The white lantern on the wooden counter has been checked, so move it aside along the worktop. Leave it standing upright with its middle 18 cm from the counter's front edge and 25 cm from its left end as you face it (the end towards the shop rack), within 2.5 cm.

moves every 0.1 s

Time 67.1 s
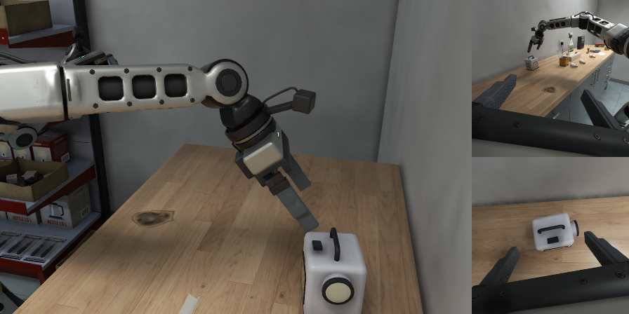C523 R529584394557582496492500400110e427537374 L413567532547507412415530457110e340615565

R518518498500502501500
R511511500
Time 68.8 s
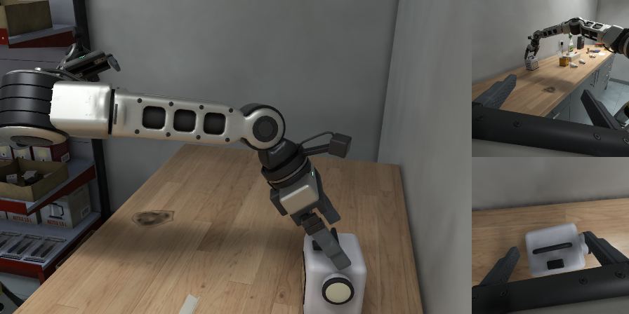C523 R540598393557582495491500400110e438543386 L413567532546507412415530457110e340615565

R500500500499500500460
R500500500500500500460
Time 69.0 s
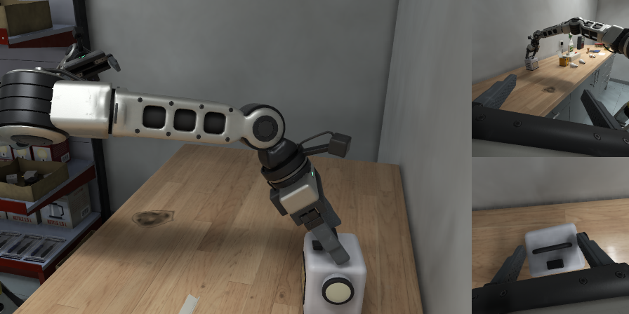C523 R540598393557582494491499400072e438543386 L413567532546507412415530457110e340615565

R500500500500500500460
R500500500500500500460
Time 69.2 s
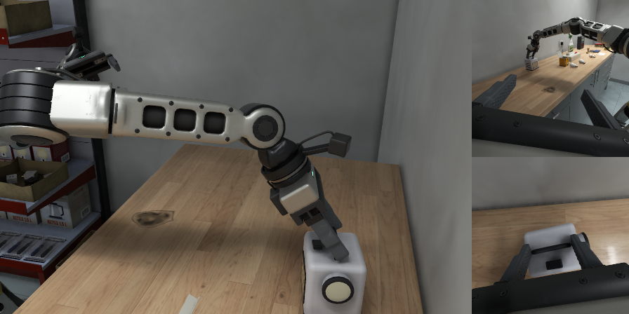C523 R540598393557582494491499400067e438543386 L413567532546507412415530457110e340615565

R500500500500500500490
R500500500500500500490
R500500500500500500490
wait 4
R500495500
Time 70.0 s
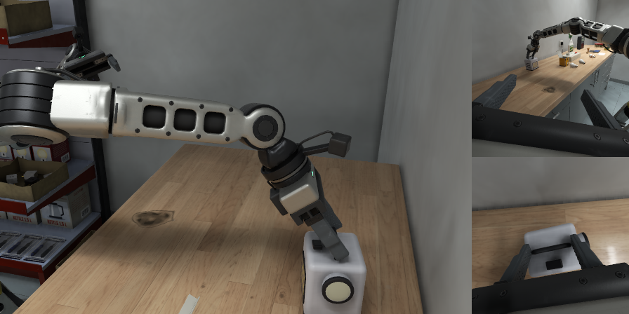C523 R540598393557582494491499400067e438543386 L413567532546507412415530457110e340615565

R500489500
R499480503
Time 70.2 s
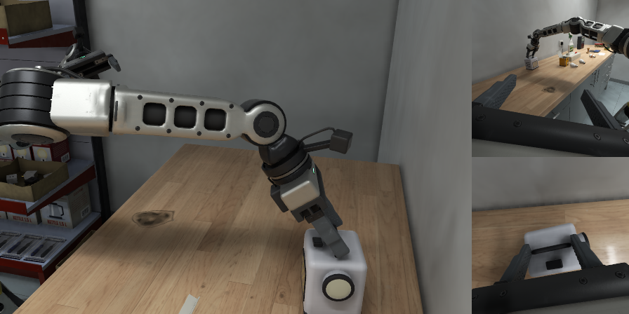C523 R540596393557582494491499400067e438542386 L413567531546507412415530457110e340616565

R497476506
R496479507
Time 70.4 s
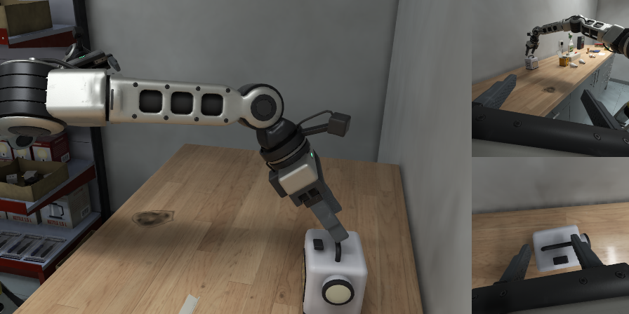C523 R539590395558582494491499400068e437540387 L413566532546507412415530457110e340615565

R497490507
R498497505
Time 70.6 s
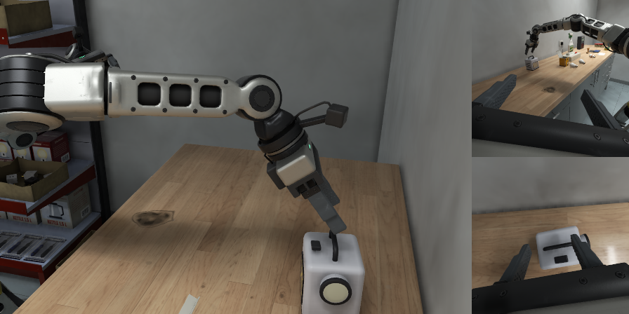C523 R539588396557582494491499400068e436539387 L413567532546507412415530457110e340615565

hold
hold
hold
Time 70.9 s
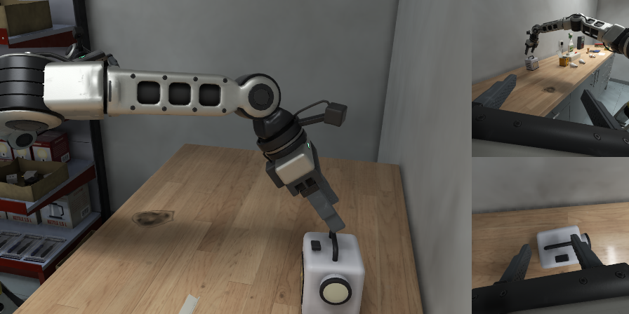C523 R539588396557582494491499400067e436538387 L413567532546507412415530457110e340615565

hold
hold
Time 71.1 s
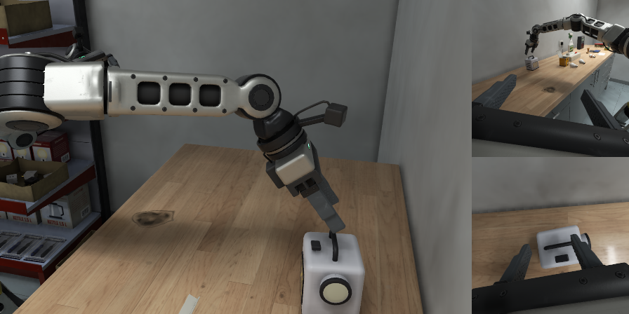C523 R539588396557582494491499400059e436538387 L413567532546507412415530457110e340615565

R500500500500500500540
R500500500500500500540
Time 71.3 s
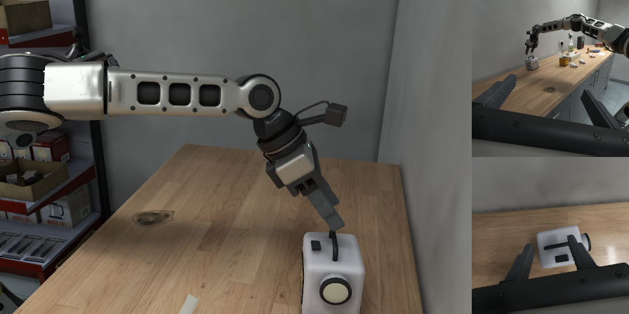C523 R539588396557582494491499400069e436538387 L413567532546507412415530457110e340615565

R500500500500500500540
R500500500500500500514
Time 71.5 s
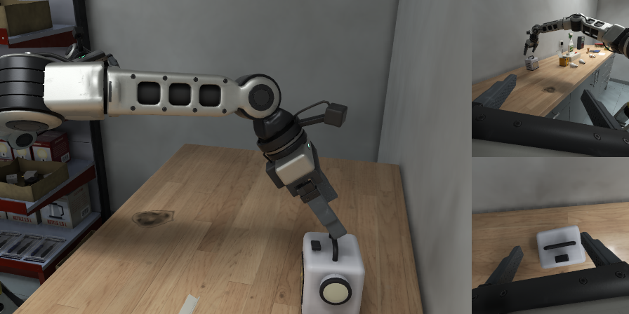C523 R539588396557582494491499400108e436538387 L413567532546507412415530457110e340615565

hold
hold
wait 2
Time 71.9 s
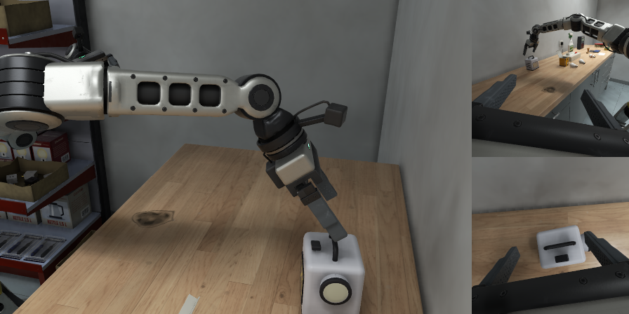C523 R539588396557582494491499400110e436538387 L413567532546507412415530457110e340615565

R499505497500501500500
R497512494501501500500
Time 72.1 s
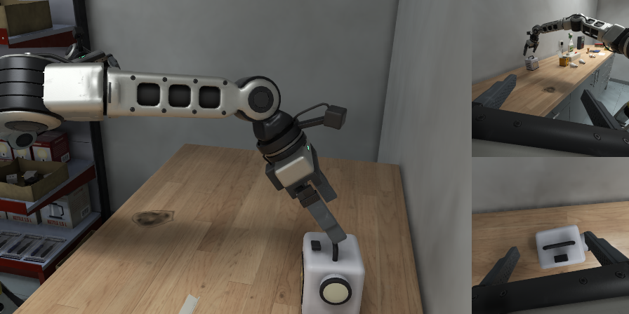C523 R538590395557582494490500401110e436538386 L413567532546507412415530457110e340615565

R499517492501501501500
R502518492
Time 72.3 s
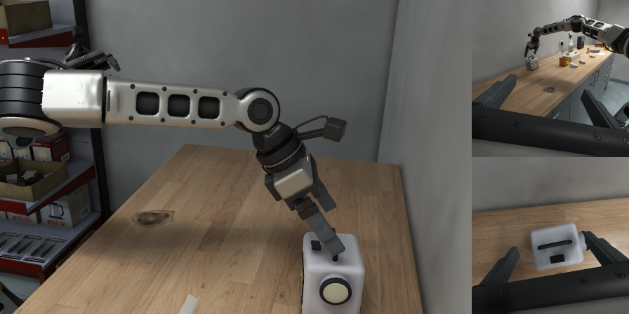C523 R538594394557582494489500401110e436540385 L413567531546507412415530457110e340615565

R504516496500501500500
R505512498
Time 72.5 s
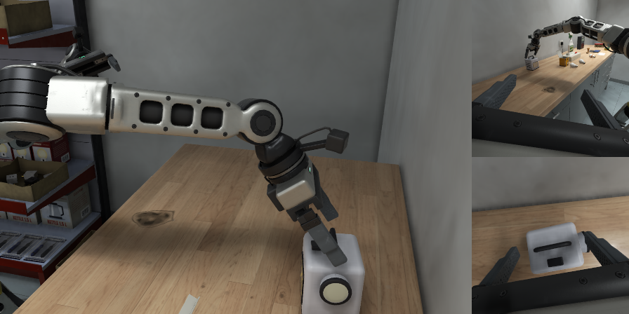C523 R539597393557582494489500401110e437541386 L413567532546507412415530457110e340615565

R503506499
hold
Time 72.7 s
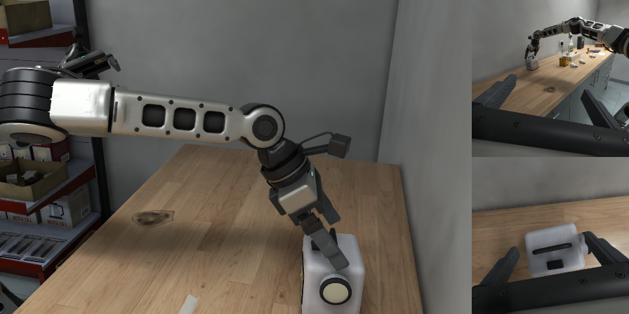C523 R540598393557582494489500401110e438542386 L413567532546507412415530457110e340615565

R500500500
hold
R500500500500500500460
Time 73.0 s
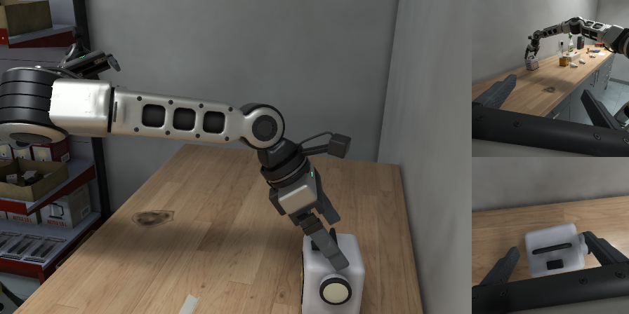C523 R540598393557582494489500401110e438542386 L413567532546507412415530457110e340615565

R500500500500500500460
R500500500500500500460
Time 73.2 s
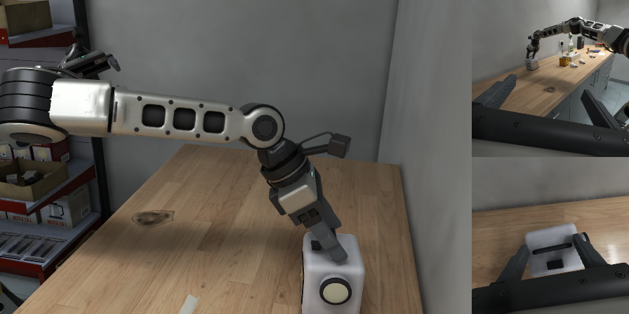C523 R540598393557582494489500401070e438542386 L413567532546507412415530457110e340615565

R500500500500500500460
R500500500500500500460
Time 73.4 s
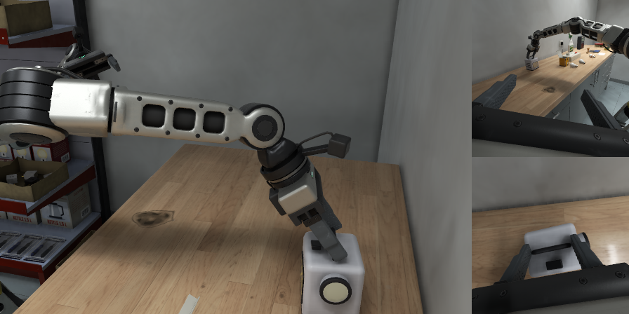C523 R540598393557582494488500401067e438542386 L413567532546507412415530457110e340615565

R500500500500500500490
R500500500500500500490
R500500500500500500490
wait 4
R500495500
R500489501
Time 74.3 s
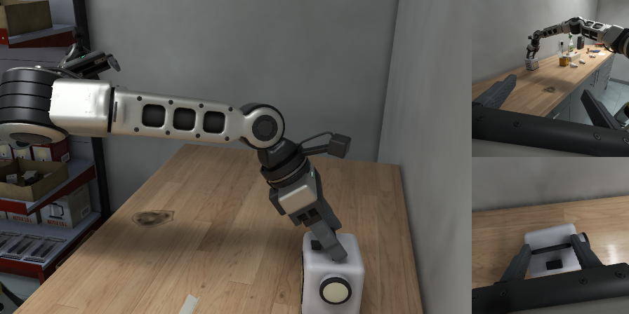C523 R540598393556582494488500401067e438542386 L413567532546507412415530457110e340615565

R499480504
R497476506
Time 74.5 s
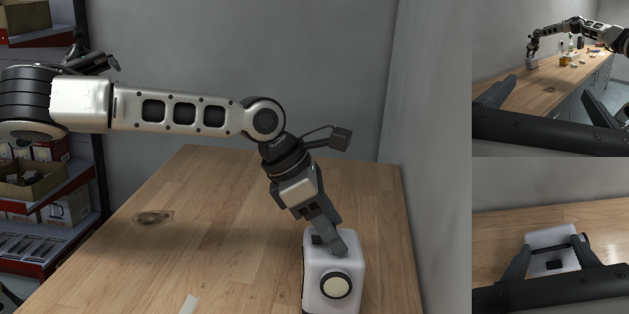C523 R540594393556582494488500401067e437541387 L413567531546507412415530457110e340615565

R496479507
R496486507
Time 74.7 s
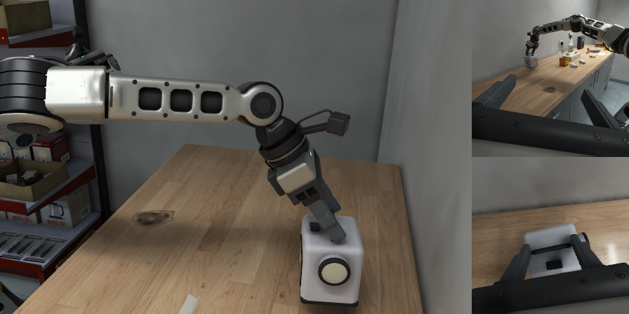C523 R539590394556582494488500401067e437539387 L413567532546507412415530457110e340615565

R498493505e499499497
R499497502
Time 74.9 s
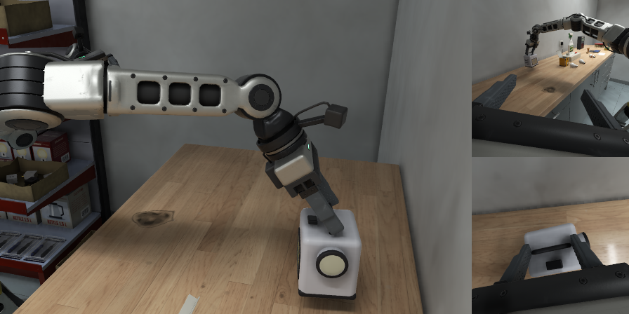C523 R538588396557582494489500401067e436538386 L413567532546507412415530457110e340615565

hold
hold
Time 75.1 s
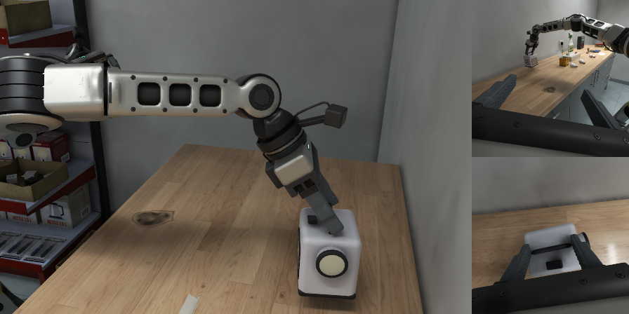C523 R538588396557582494489500401067e436539386 L413567531546507412415530457110e340615564

R496498508
R492498516500499500500
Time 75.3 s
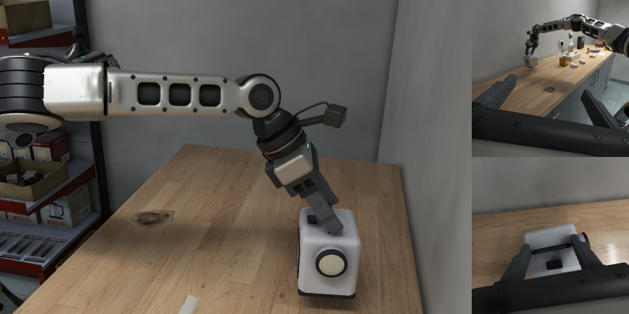C523 R538589397557582494488500401067e436538386 L413567531546507412415530457110e340615564

R488497527500496500500
R484497536500494500500
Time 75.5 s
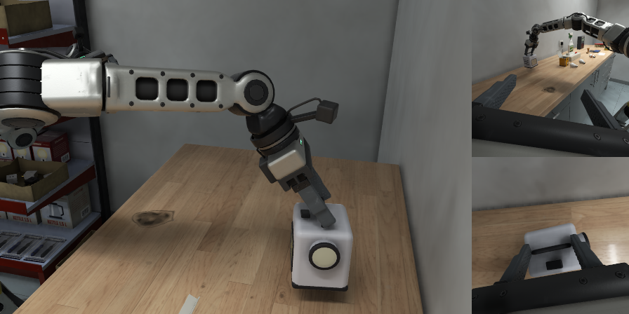C523 R535588402557582495491500400067e435536385 L413567531546507412415530457110e340615564

R480497543500490500500
R478497548500487500500
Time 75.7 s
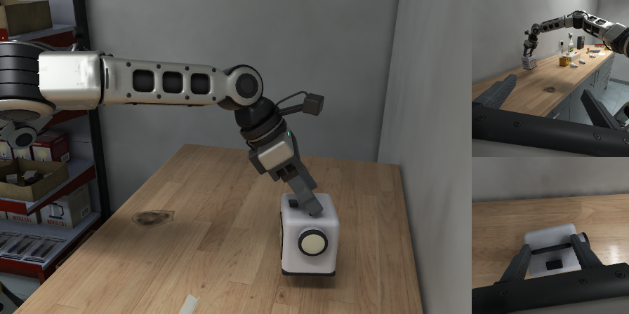C523 R531588411557582499497500400067e434534385 L413567532546507412415530457110e340615564

R477498549500485500500
R477498550500485500500
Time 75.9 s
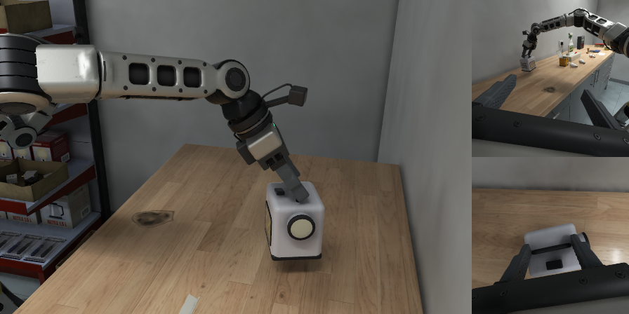C523 R527588422557582505508500400067e433532385 L413567531546507412415530457110e340615565

R477498550500484500500e499496503
R478498550500484499500e501497505
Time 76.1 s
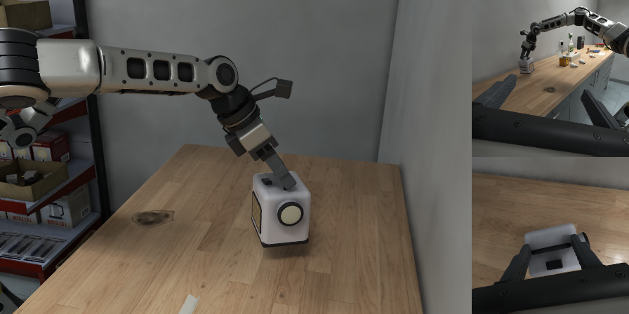C523 R522588432556582511520500402067e432531386 L413567532546507412415530457110e340615565

R477499549500484500500
R477498549500485500500
